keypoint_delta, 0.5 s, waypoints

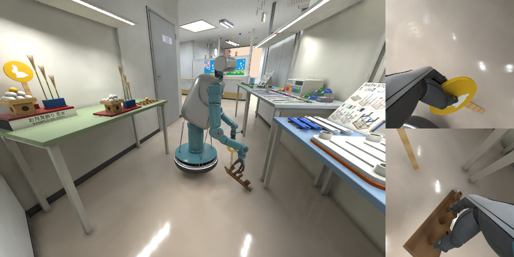R 364 792 1016, -62 78 -12, 76 63 13, 78, tips 15 4 125, 21 97 127, 4 95 126. L 454 781 1434, -15 75 -64, -1 -65 -76, 3, tips 16 -38 124, 21 -57 125, 4 -57 125. Base. Camera 1036, -1 37 93, 100 1 0

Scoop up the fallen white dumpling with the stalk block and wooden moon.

R502499480515510488491492492t500514500i499494501m501491499 L500500500499503503499497496t502479491i499513495m501506497 B500500500
